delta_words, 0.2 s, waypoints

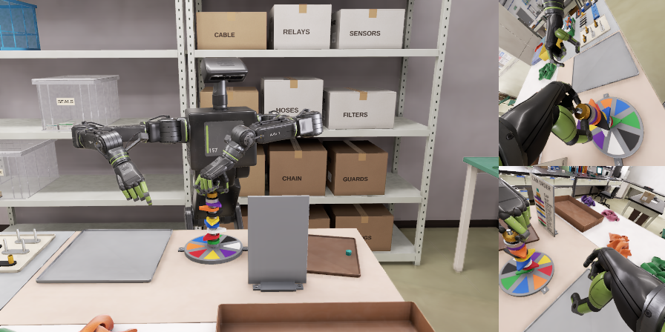R -324 441 1206, 34 93 15, 42 0 -91, 40, tips 15 9 115, 15 85 116, 6 44 74, -10 40 66, -21 39 60. L -124 446 1257, 0 100 0, 93 0 36, 20, tips 17 -22 107, 17 -71 108, 6 -44 74, -10 -40 65, -21 -39 59. Base. Camera 642, 0 26 96, 100 0 0

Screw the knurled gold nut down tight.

R left 1 close 1t500500500i500499501m500500500r500500500l500500500 L left 1 up 1 ccw 18 close 1t501500500i500500500m500500500r500500500l500500501 B500500500
